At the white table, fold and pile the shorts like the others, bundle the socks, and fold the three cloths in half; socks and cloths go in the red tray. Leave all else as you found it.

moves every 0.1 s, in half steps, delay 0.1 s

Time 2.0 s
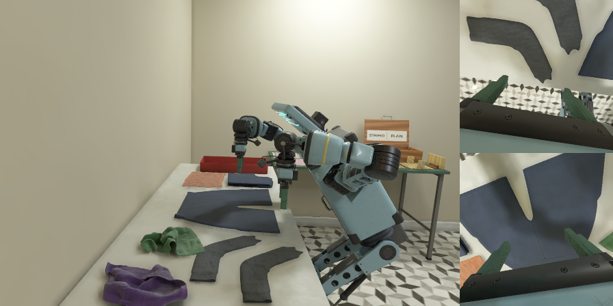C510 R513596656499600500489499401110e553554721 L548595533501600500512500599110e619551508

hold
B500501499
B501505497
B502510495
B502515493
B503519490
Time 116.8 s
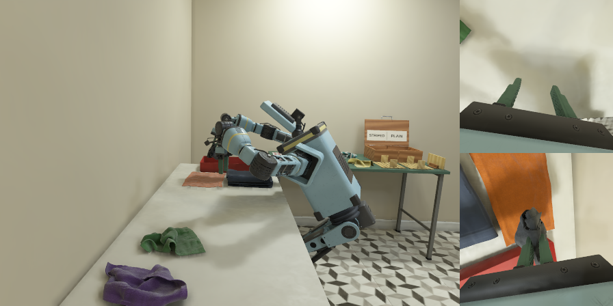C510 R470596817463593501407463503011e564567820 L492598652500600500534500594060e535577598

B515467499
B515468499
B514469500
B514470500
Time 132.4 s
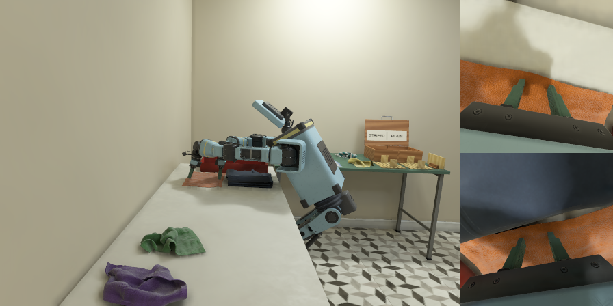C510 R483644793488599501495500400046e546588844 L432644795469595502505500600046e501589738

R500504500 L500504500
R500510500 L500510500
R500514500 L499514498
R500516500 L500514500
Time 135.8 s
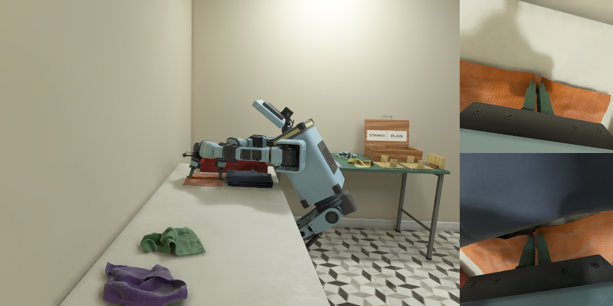C510 R483646792488599500495500400007e546590844 L432646795469595502505500600005e501590738

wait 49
R499494503 L500494500
R499478503 L500478500
R498462501500500500495 L498464501
R502454499 L500458500
R500452500 L502454499
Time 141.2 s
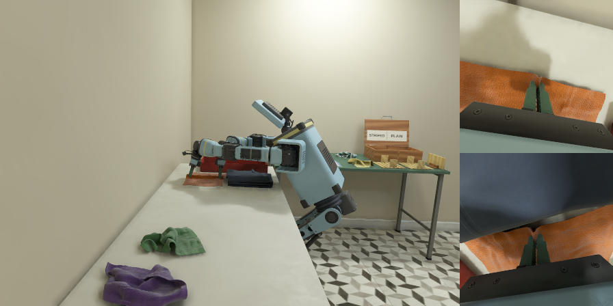C510 R483642793488599500495500400003e546587844 L432642795469595501505500600004e501588738

R498448501 L500450500
R500444500 L500446500
R500440500 L500442500
R500438500501500502500 L500438500
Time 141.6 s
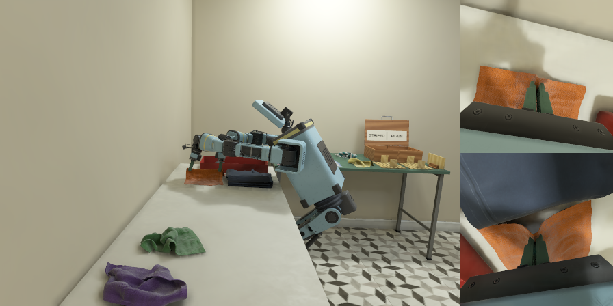C510 R483630793488599500495500400003e546581844 L432631795469595502505500600004e501582738

R502434499 L503434501
R504432500 L504432500
R506432499498500501500 L504432500
R506436499 L504436500
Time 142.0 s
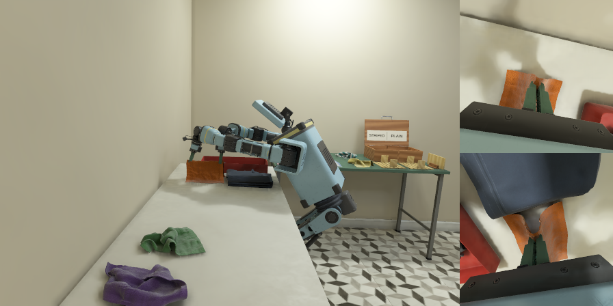C510 R483616793487599501495500400003e547574843 L433616795469595502506500600004e502575740

R505440502501500502500 L507440501
R508444503 L509444500
R510450502 L511448503500498500500
R513454503 L513454504
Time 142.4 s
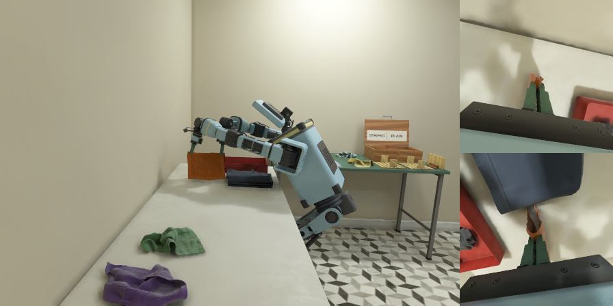C510 R485603793486599501495500400003e548566842 L434603795469595502506500600004e505568742

R513458504 L513458504
R512460505 L511460503
R511464503 L511466503
R506480504 L507480501
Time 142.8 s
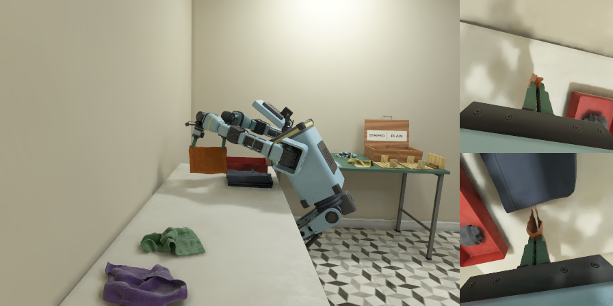C510 R488593793486599501495500400003e550561842 L437593796469595501505500600004e508563745

hold
hold
R500500500
hold
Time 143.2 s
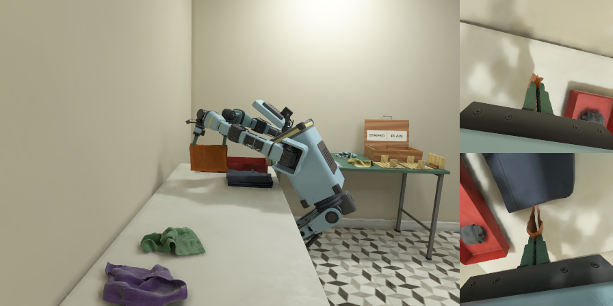C510 R488591794486599501495500400003e550560843 L438591796469595501505500600004e509562746

hold
L500500500
hold
hold
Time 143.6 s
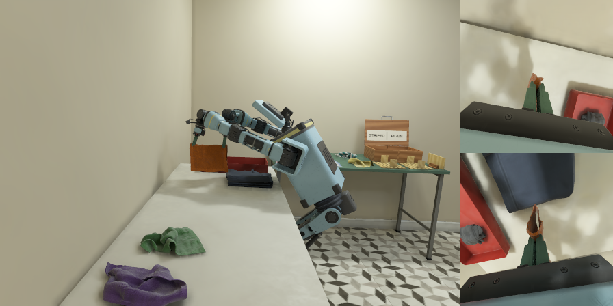C510 R488590794486599501495500400003e550560843 L438591796469595501505500600004e509562746

hold
hold
hold
hold
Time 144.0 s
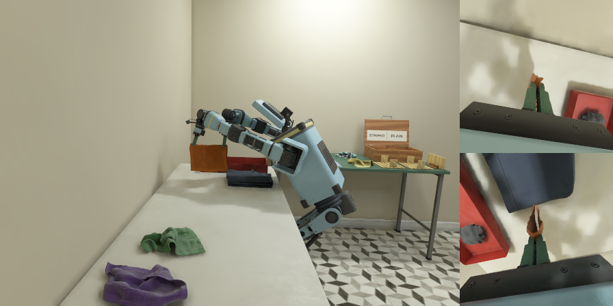C510 R488590794486599501495500400003e550560843 L438591796469595501505500600004e509562746

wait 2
R502498499 L502498499
R509488500499498498500 L508488498501498497500
R516474501 L515474494501496497500
R522468500499496498500 L523468493501496497500
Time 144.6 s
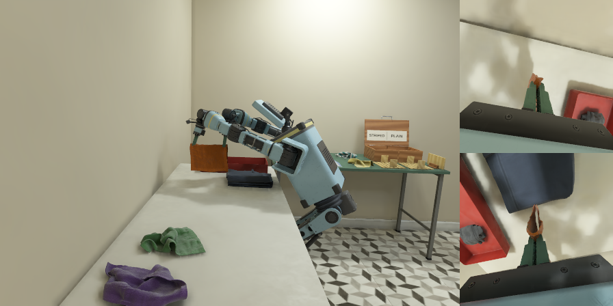C510 R489589794487599501496500400003e550560843 L438590796470595501504500600004e509561746

R526470498500494496500e508480503 L526468489500494496500
R529478499500492496500e511474508 L528476485500492496500
R531484500500490496500e516472514 L531484486500490496500
R536488500499488494500e514480518 L536490482501488493500
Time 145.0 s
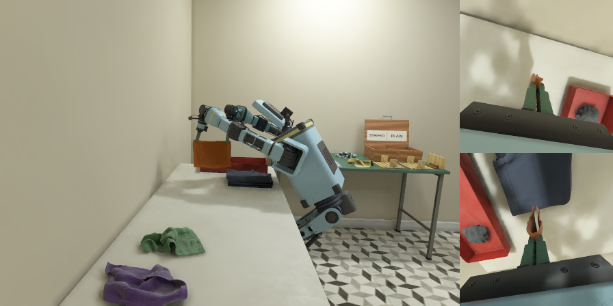C510 R495583794489599500500500400003e553555844 L444583794472596500500500600004e508558741

R539492498501486493500 L544494480501486493500
R544494498502484495500 L545494474501484493500
R544496498502484495500 L546496472502484490500
R544496498499484494500 L546494472502484490500e494488454
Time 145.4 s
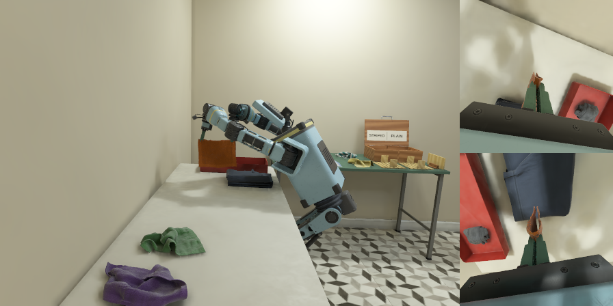C510 R503581793493600500510501401003e555552848 L453582789477597498490500599004e505556731

R544496498499484494500e512490519 L548496471502484490500e498482452
R542498499502484495500e517478516 L546496472503484492500e499486454
R539498498502486495500e514482515 L544498471501486493500e500488457
R537498497500488496500 L540498473501488493500e504482460
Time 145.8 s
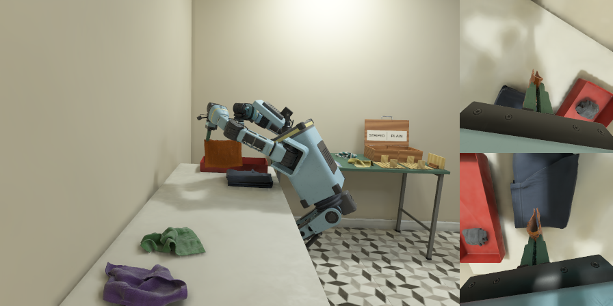C510 R513581793496600500522500403003e558550852 L463581783484599497478499597004e503554720

R533498499500488496500 L538500474501488493500
R531500500500490496500 L535500475501490493500
R528500497501490497500 L530498480502492495500
R517500498 L519500488
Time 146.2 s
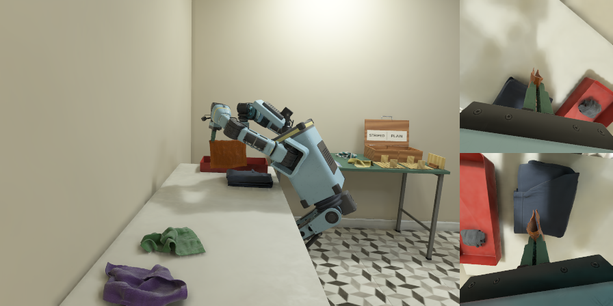C510 R520580792499600500530500405003e559549855 L472581777489599496469500595004e504552711

L506500495499498498500
R500500500499500498500
R498500501
L500500500
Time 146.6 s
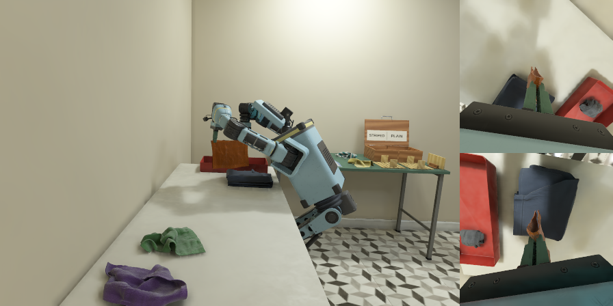C510 R523580792500600500533500406003e559549855 L474580775490599496467500594004e504552709

hold
hold
B500498498
B501494493
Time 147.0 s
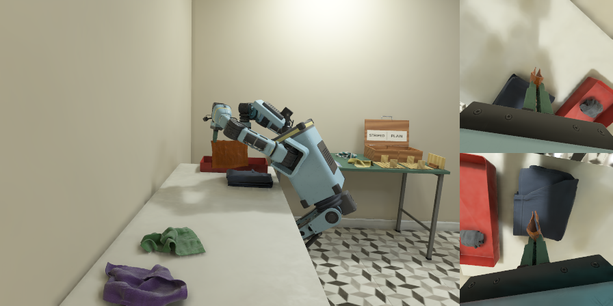C510 R522580792500600500533500406003e559549855 L475581775490599496467500594004e504552709

B502488487
B502482480
B502477475
B503474470
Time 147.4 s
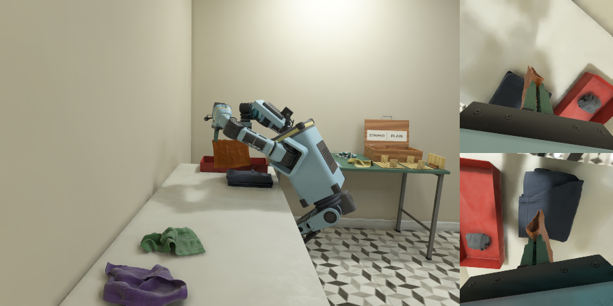C510 R525581800500600500529500404003e564549862 L476581785490599497471500596004e503552718

B503470466
B503467463
B504465460
B504465460
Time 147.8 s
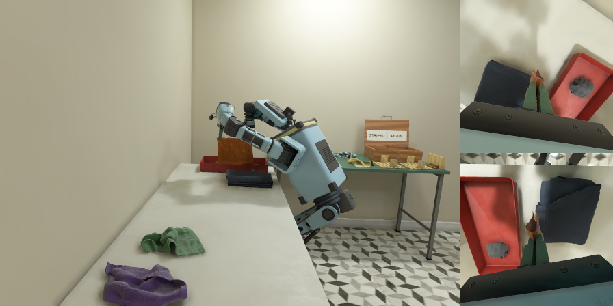C510 R533581822500600500520500402003e579549880 L484581812490599498480500598004e504552743

B504465460
B503465460
B503467462
B503470466
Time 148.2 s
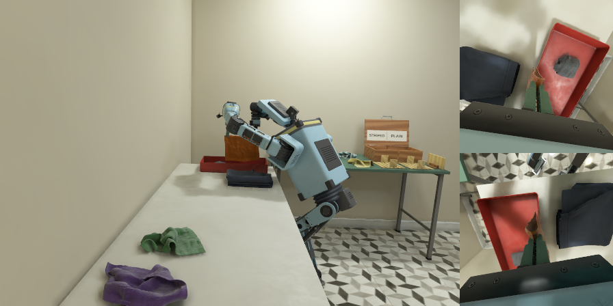C510 R546581848500600500508500400003e599549899 L496581844490599499493501600004e507552773

B503473470
B503477474
B502483480
B501488486
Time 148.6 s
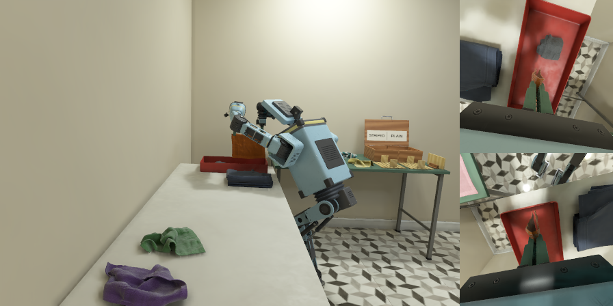C510 R559580866500600499498499400003e616549913 L508581867490599500502501600004e513552795

B501493492
hold
hold
hold
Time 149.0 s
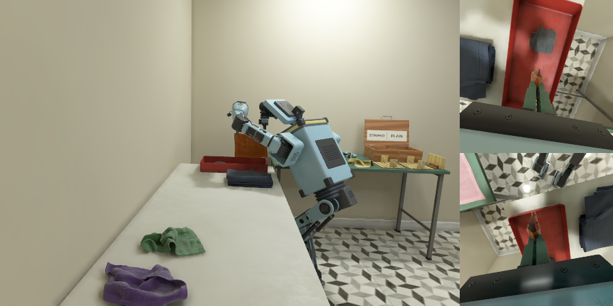C510 R563580871500600499495499400003e621549916 L513580874490599500505501600004e515552802

hold
hold
hold
hold
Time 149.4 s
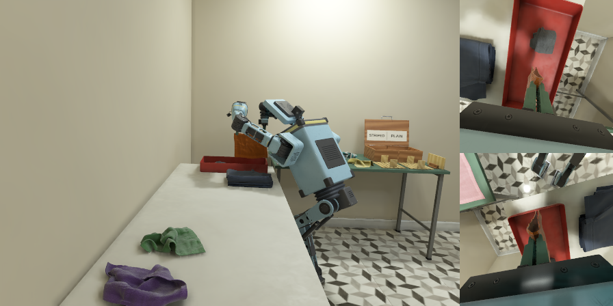C510 R563580871500600500495500400003e621549916 L512580873490599500505500600004e514552801

hold
hold
hold
hold
